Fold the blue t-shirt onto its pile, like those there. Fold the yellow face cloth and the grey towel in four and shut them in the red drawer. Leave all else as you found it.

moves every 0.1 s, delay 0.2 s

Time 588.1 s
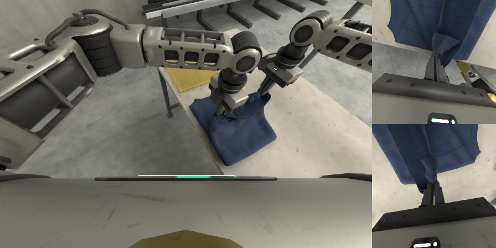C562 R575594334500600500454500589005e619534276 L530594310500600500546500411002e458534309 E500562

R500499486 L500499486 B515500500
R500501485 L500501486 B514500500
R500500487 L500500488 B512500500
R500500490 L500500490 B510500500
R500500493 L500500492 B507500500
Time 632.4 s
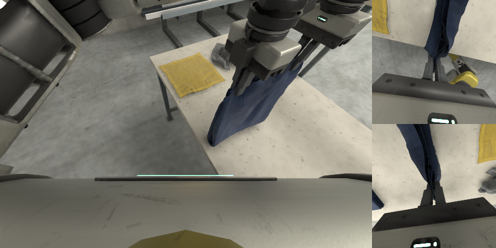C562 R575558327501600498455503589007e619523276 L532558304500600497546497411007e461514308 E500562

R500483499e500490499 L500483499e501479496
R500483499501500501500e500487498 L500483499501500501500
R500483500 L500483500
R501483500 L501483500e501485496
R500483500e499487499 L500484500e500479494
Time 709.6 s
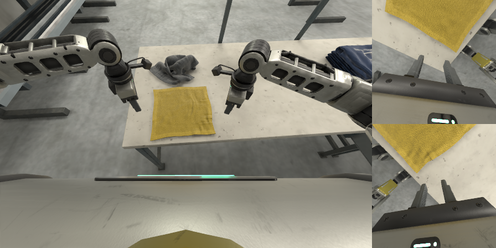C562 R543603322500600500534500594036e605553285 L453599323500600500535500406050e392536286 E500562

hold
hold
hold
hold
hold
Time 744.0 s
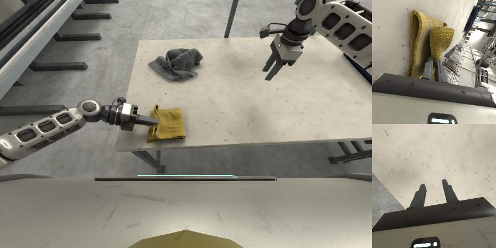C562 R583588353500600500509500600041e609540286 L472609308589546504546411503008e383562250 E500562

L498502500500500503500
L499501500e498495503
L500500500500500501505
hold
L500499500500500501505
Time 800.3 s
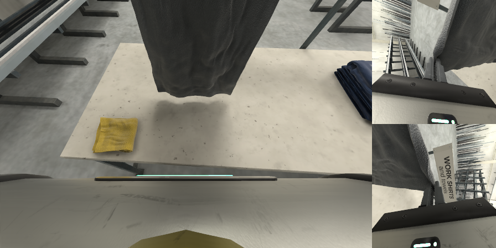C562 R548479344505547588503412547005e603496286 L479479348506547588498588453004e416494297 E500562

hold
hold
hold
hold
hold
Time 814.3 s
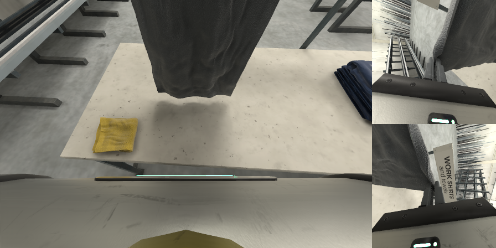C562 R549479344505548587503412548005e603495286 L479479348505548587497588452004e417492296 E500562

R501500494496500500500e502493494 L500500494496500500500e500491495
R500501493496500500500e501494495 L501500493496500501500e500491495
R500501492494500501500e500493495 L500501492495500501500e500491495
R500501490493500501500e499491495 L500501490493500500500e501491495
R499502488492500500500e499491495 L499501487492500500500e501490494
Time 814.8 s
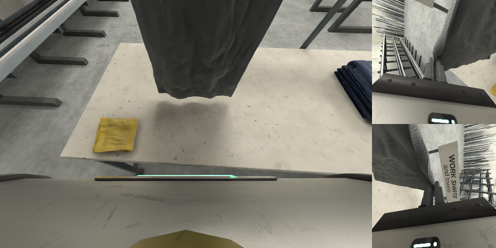C562 R549480341505555583503417555005e603491284 L480479345504555583497584445004e417488294 E500562

R499502486492500500500e498490494 L499501485492500501500e501490493
R499501484492500501500e499489492 L499501484492500501500e500489491
R499501482492500501500e500488489 L499502483491500500500e499487489
R499501481492500500500e501487488 L498502481491500500500e498486488
R499501480492500500500e501487488 L498501480492500500500e498486487
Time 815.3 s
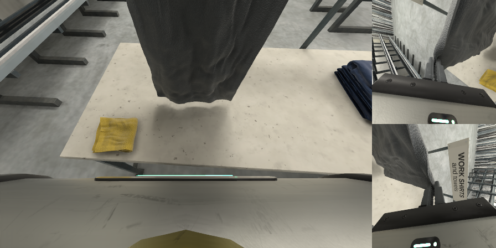C562 R548480334504567574504425566005e603486280 L479480338504566575496575434004e417482289 E500562

R499501480492500501500e501488487 L499501480492500501500e498486487
R499501480491500501500e500489487 L500501480491500501500e499487487
R499501480491500501500e499489487 L499501480491500500500e499488487
R498501480492500500500e499489487 L499501480492500500500e499488487
R499501481492500500500e499489487 L499501481492500500500e499488487
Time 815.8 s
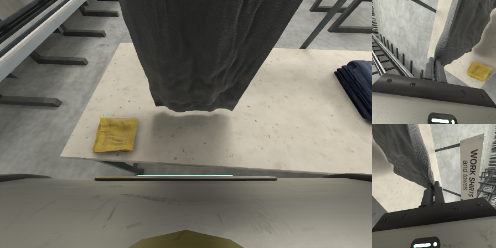C562 R548481323504577563505436577005e603479273 L479481327503577564496564423004e415475282 E500562

R499501482492500500500e499490488 L499501482492500501500e500489487
R499501484493500501500e499492490 L499501484492500501500e500491489
R499501485494500501500e500494491 L499501484493500500500e500493491
R499501485494500500500e500494490 L499501484494500500500e499493490
R499502484494500500500e500495492 L499501484495500500500e499493488
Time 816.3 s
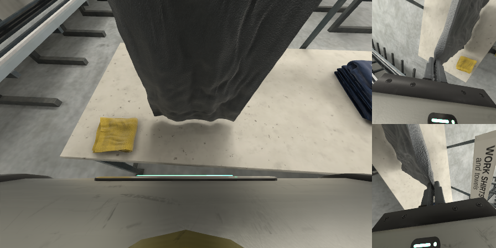C562 R547482314503585552505447585005e603475267 L478482318502585553495553415004e415470276 E500562

R499502483495500500500 L499502484495500500500e499494491
R500502484495500500500 L499502484494500500500e500497495
R499501485494500501500 L499503485494500501500
R499502485494500501500 L499502485494500501500
R499502486494500500500 L499502485494500501500
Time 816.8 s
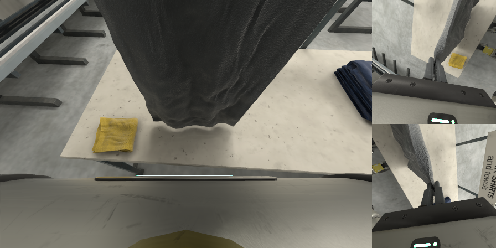C562 R547482305503590544505456590005e603473264 L478482309502590544495544410004e414468272 E500562

R499502486495500500500 L500502486494500500500
R499502488495500500500e500497495 L500502488494500500500
R500503489494500501500e500497493 L499502489494500500500
R500502491494500501500e500497494 L499502491494500500500
R499502493495500500500e499497495 L499502493494500500500
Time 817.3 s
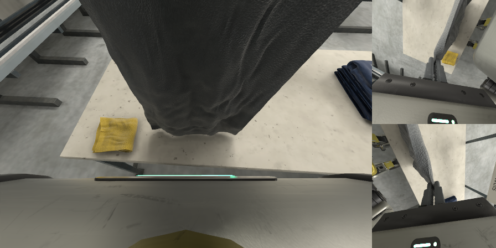C562 R546484298502594535505465594005e603472262 L477484302501594535495535406004e414467272 E500562

R499502495496500500500e499497496 L500502495
R499502496 L500502496497500501500
R500501496498500500500 L500502496
R500501496 L500502497498500500500
R500501498498500500500 L500501497498500500500
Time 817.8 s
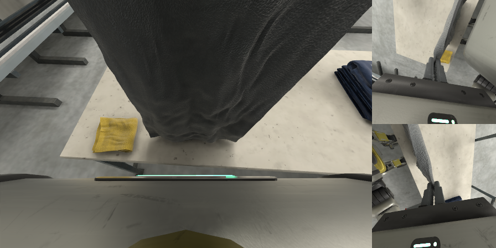C562 R546485295502596528506472596005e603471260 L477485299501596528495528404004e415467272 E500562

R500501499 L500501498498500500500
hold
hold
L499500500
hold
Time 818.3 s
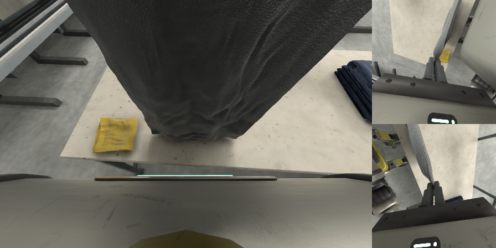C562 R546485294502597526506474596005e602471261 L477485298501597526495526404004e415468272 E500562

hold
hold
hold
hold
hold
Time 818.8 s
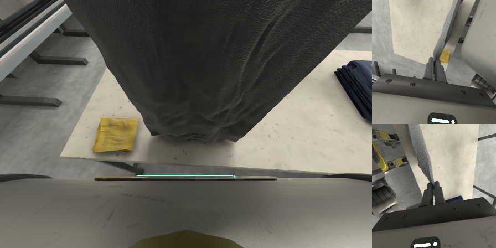C562 R546485294502597526506474596005e603471261 L477485298501597526495526404004e415468272 E500562

hold
hold
hold
hold
hold
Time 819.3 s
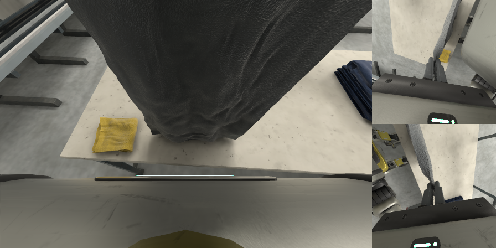C562 R546485294502597526506474596005e603471261 L477485298501597526495526404004e415468272 E500562

hold
hold
hold
hold
hold
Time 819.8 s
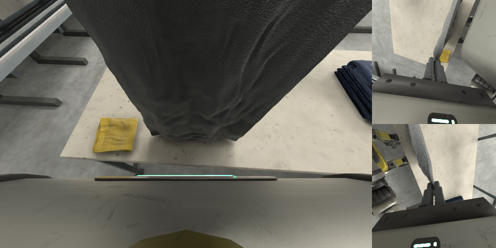C562 R546485294502597526506474596005e603471261 L477485298501597526495526404004e415468272 E500562

R500503500 L500503500
R500507500 L500506501
R500508501501500500500 L500508502500500499500
R501508502 L500508502501500499500
R500508503 L500508502
R500508503501500500500 L500508503
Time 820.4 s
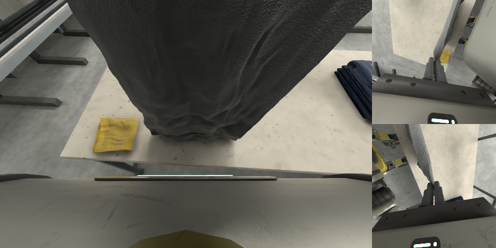C562 R546488294502596527506473596005e604473261 L477488298502596527495527404004e413469273 E500562

R500509504 L500509504501501500500
R501509505501500500500e504503498 L500509505e496502499
R501509507502500500500 L500509507501500500500
R500509508 L501509508502500500500
R500510510502500500500 L501510510502500500500
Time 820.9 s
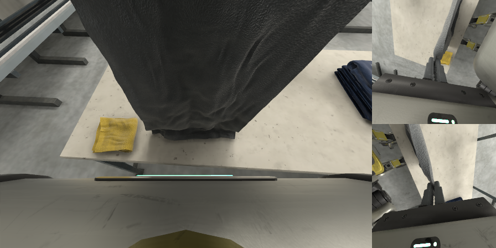C562 R546493297502596529506471595005e606475261 L477493301502596529495529405004e411470274 E500562

R501510511 L500510511
R501510511502500500500 L500510511501500500500
R501510511 L501510510502500500500
R500511510502500500500 L501511510502500500500
R500511511502500500500 L501511511502500500500
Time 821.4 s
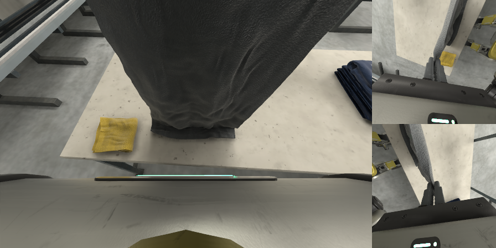C562 R547498302502595532505468595005e607477263 L477498306502595532494532405004e410473276 E500562

R501512512502500500500 L501512512502500500500
R501512513502500500500 L501512513502500499500
R501512513502500500500 L501512513502500499500
R500512512502500500500 L500512513502500500500
R501513513502500500500e502503502 L500512513502500500500
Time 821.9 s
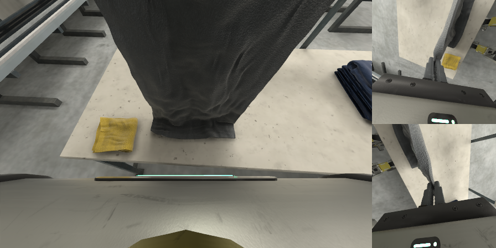C562 R547505309502594535505465593005e608480265 L478505313503594535495535407004e409476279 E500562

R501513513502500500500 L501513513502500500500
R501513513502500500500 L501513513502500500500
R501512513502500500500 L501513513502500500500
R501512514 L501512513e500503503
R501512513501500500500 L501512513501500500500
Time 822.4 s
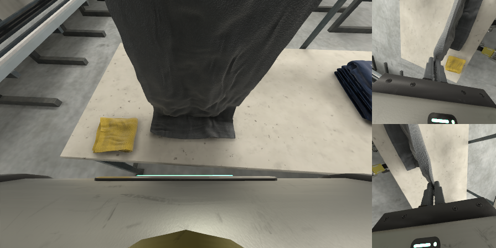C562 R547512316502592538506462592005e610483267 L478512320502592538495538408004e409479282 E500562

R501512513 L501512513502500500500
R501513513502500500500 L501513513
R500513513 L500512513
R500513513 L501513514501500500500
R501513513501500500500 L501513514502500500500
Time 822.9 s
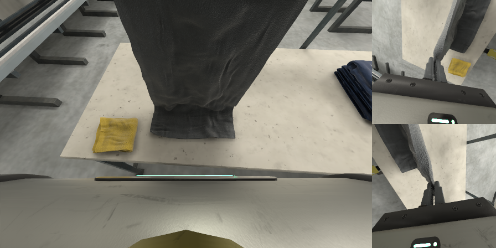C562 R548519323502592540505460591005e610486270 L479519327502592540495540408004e409482285 E500562

R501513513 L501513513
R501512513501500500500 L501512513
R500512513 L501512513501500500500
R501513513501500500500e499502503 L501513513
R501513513502500500500 L500512513502500499500
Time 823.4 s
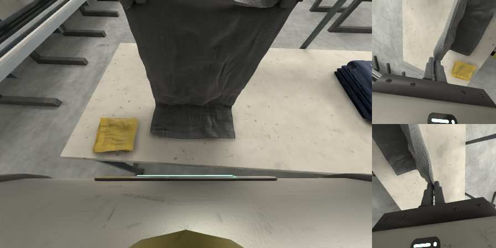C562 R548526330502591541505459591005e610488274 L479526334502591541495541409004e410485288 E500562

R501512513 L500512513
R500512513 L500512513e502504504
R501512513501500500500 L501512513501500500500e504503504
R501512512 L501512512502500500500
R501511512 L501512512
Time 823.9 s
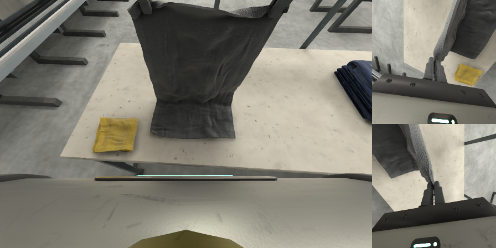C562 R549532337502590543505457590005e609490276 L479532341503590543495543410004e411488291 E500562

R500511512 L501511513
R501511513501500500500 L501512513
R501512512 L501512512
R501511512 L500511511
R500511512 L500510511
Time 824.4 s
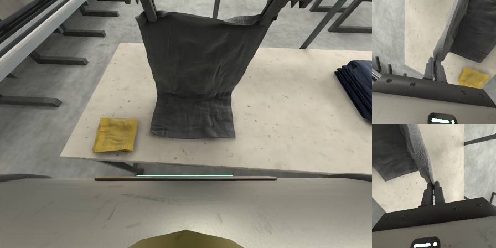C562 R549538344502590544505456590005e608493280 L480539348503590544495544410004e413492294 E500562

R500511512 L501511512
R501512511 L501512512
R501511511 L501511512
R501511511 L501511511
R501510512e496501505 L501510511
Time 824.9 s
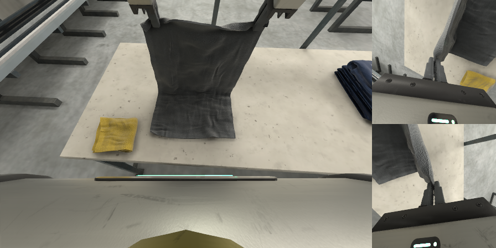C562 R549545350502590544505456590005e606495283 L480545354503590544495544410004e414495297 E500562

R500511511 L500510512
R500510511 L500510512
R501511511 L501511511
R501510511 L501511511e506503504
R501510510 L501509510
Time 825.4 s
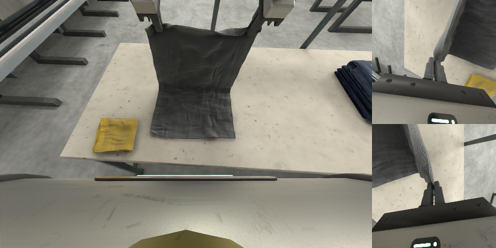C562 R550550356502590544505456590005e604497286 L481550360503590544495544410004e417499299 E500562

R500505507 L500505506
R500502502 L500502502
hold
hold
L500500500
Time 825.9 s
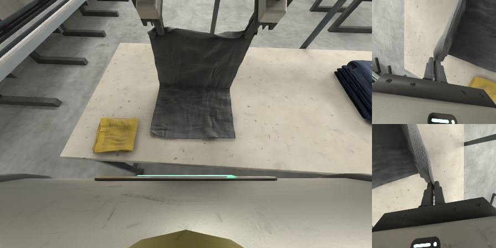C562 R550553359502590544505456590005e603499288 L481553363503590544495544410004e418500300 E500562

hold
hold
hold
hold
hold
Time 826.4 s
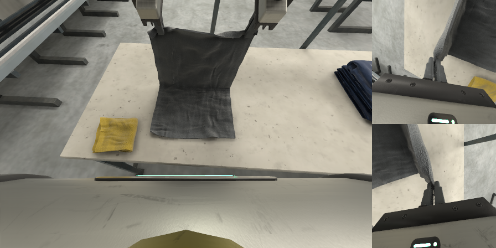C562 R550553359502590544505456590005e603499288 L481553363503590544495544410004e418500300 E500562

hold
hold
hold
hold
hold
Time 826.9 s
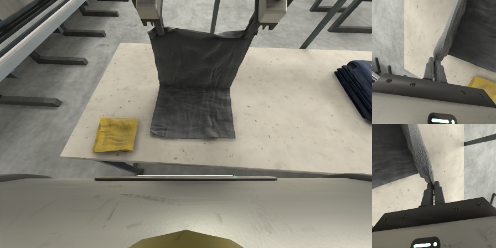C562 R550553359502590544505456590005e603499288 L481553363503590544495544410004e418500300 E500562

hold
hold
hold
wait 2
R500504495 L500504495
R499509490 L499509490
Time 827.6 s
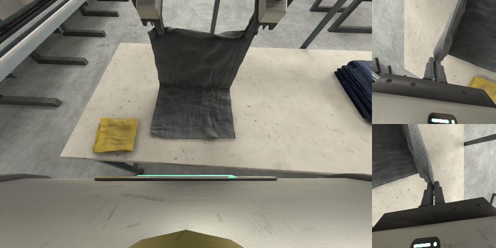C562 R550553359502590544505456590005e603499288 L481553363503590544495544410004e418500300 E500562

R499512487501500500500 L498512487501500500500
R499512487 L498512486
R499512487501500500500 L498513486501500500500
R498512486 L498513486
R498513485501500499500 L498513486501500500500
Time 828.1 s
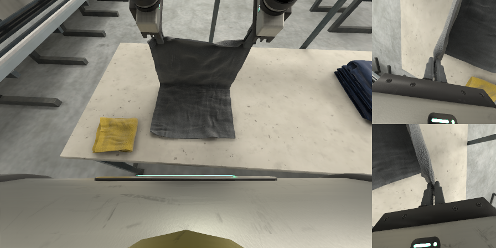C562 R549559353502589545505455589005e606501286 L480559356503589545495545411004e414501299 E500562

R499514485 L498513486
R499515485501500500500e504502497 L499515485501500500500
R499515485 L499515485501500500500
R498515485501500500500 L498516484502500500500
R498517484502500500500 L498517484e496502498
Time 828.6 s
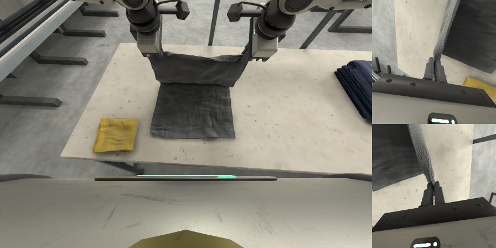C562 R548566345503588547505453588005e609502285 L479567349503589546495546412004e411504298 E500562

R498518483 L498517483502500500500
R498518482502500500500 L498517482502500500500
R498519481 L498519482502500500500
R498520481502500500500 L497520482502500500500
R499520482 L498520482502500500500
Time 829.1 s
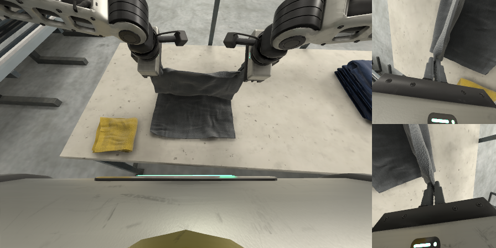C562 R547576335503587550505450587005e610506284 L478576339503587549495549413004e409506298 E500562

R498519482502500500500e499507503 L498519482502500500500
R498519483 L498519483502500500500
R498518484502500500500 L498518484502500500500
R498518485502500499500 L498518485502500500500
R498517485502500499500 L499517485503500500500
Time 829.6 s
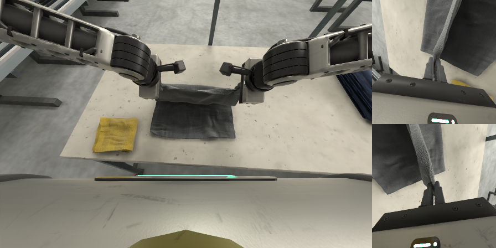C562 R547586326503585552505448585005e611511286 L477586330503585552495552415004e408512299 E500562

R498517486502500500500 L498517485
R499516486502500500500e500518503 L499516486502500500500
R499516486502500500500e503522501 L499516487502500500500
R499516487502500500500 L499516487502500500500
R499515487502500500500 L498515487502500500500e506512503
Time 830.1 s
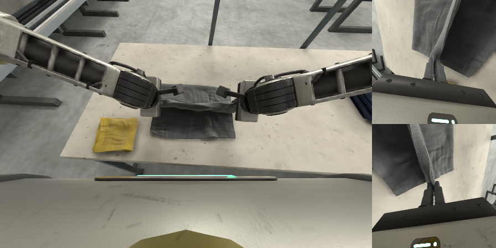C562 R546595318503583555505444583005e610520288 L476595322503583555495555417004e409519301 E500562

R498515488502500500500e500520501 L498515488503500500500e506510504
R499515488502500500500e501524498 L498515488e505513503
R500515488502500500500e498521499 L499515488502500500500
R499514489502500500500e497518500 L499514489502500500500
R498514490502500500500e499519499 L499513490502500500500
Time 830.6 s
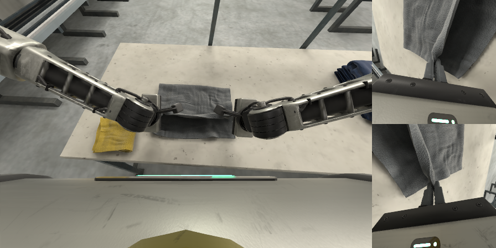C562 R545603312503581559505441581005e609531288 L475603316503581558495558419004e412526302 E500562

R499508494e499512499 L500508494
R500503498e500503500 L500503498501500500500
Re501501499
hold
hold
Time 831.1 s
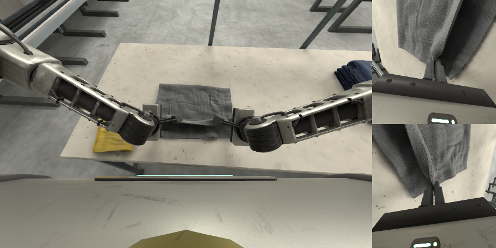C562 R545607309503580560505440580005e609536288 L475607313503580560495560420004e413530303 E500562

hold
R500502498501500500500 L500502498501500500500
R499504495502500500500 L499505495502500499500
R499506493503499500500 L499506493503500499500
R499506493503499499500e499513497 L499505493503500500500e499515499
R500506494502500499500e500515496 L500505494503500500500e498517496
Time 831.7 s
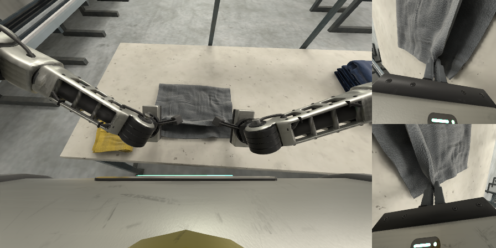C562 R544608308503579561505439579005e608539288 L475608312504579561496561421004e413533302 E500562

R500505495502500500500e500513495 L500505495503500500500e497517496
R500504495503500500500e499510497 L500505496503500500500
R500504495503500500500e498509498 L500504496503500500500
R499504496503500500500e498510498 L500504496503500500500e500510498
R499504497503500500500e500511496 L499504496503500500500e498513496
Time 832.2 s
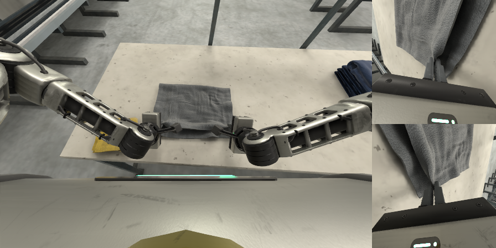C562 R544611305504576565504435576005e608545286 L475611309504576565496565424004e413540301 E500562

R500503497503500500500e500511494 L499503497504500499500e497513495
R501503496503500500500e501511494 L500502497504500499500e498512494
R500502497503500500500e500511494 L500502497503500500500e498512494
R500502498503500499500e500510494 L500502497503500500500e498512495
R500501499 Le499508496
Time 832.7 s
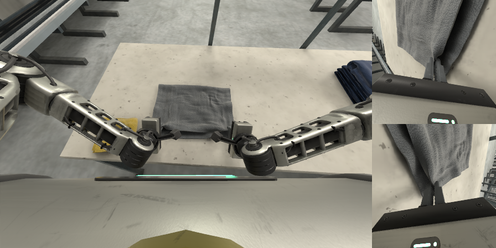C562 R544613303504572569504430572005e608551283 L475613307504572569496570428004e412547299 E500562

R500500499501500500500
hold
hold
R500501500
L499501500
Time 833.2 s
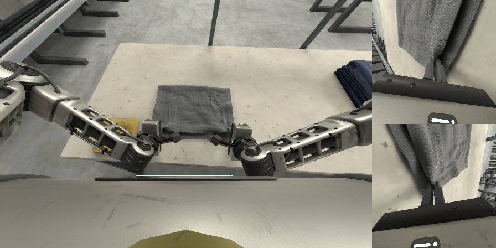C562 R544613302504570571504429570005e608552282 L475613306504571570496571429004e412549298 E500562

Re499496500 Le502498499
Re497493499 L500501500e503494499
Re496490499 Le504492498
Re496490499 Le504492498
Re496490499 L500500500e504492498
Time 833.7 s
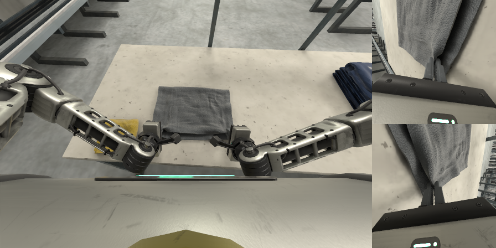C562 R544618302504571571504429570005e607554282 L474618306504571570496571429004e413551297 E500562

Re497491499 Le503493498
R500500500e497492499 Le503494498
R500499500e498494500 L499499500
Re499497500 L500499500
R500500500
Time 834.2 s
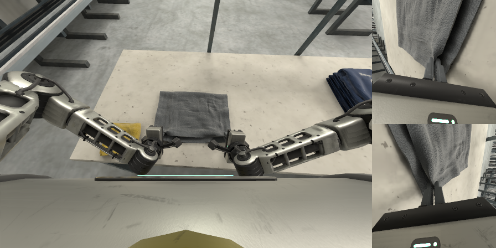C562 R544625302504570571504429570005e606557282 L474625306504571570496571429004e414555296 E500562

hold
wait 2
R500500496 L499500497e499504496
R499500493e502505493 L499500494e497508494
R499500492e503507491 L499500493501500501500e496510493
R500500494e503506492 L499500494e496510493
